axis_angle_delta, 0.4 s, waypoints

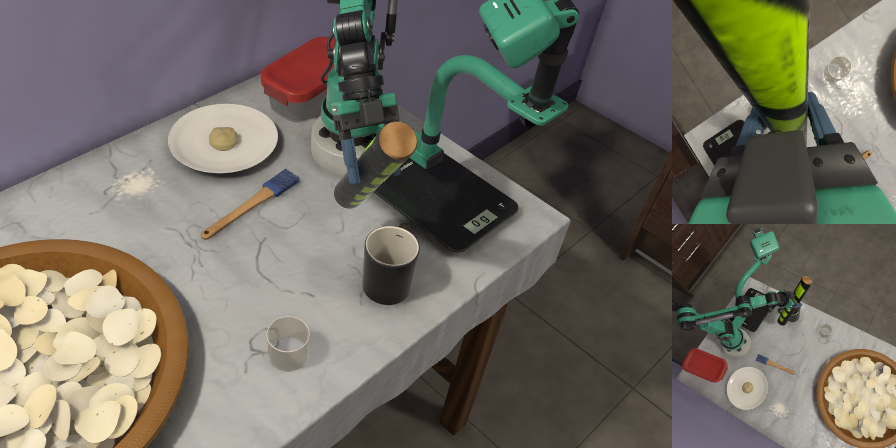R 205 250 241, 24 55 -80, 92 -40 0, 45. Camera 714 710 850, -48 -50 -72, -74 67 4

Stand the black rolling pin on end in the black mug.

position: -1.5 1.6 1.6; rotation: 0.67 -0.18 0.71 18.0; gripper: 3.5
